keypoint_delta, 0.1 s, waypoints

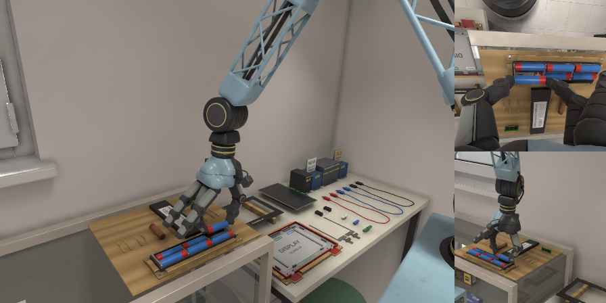R -20 411 684, -7 100 -6, -78 -9 -62, 61, tips 0 -43 176, 30 126 155, 0 41 178, -30 126 155. Camera 465, 0 31 95, 100 -1 0

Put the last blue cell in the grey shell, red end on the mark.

R498503499491499494515503511t500506499i500500500m500493499r500500500
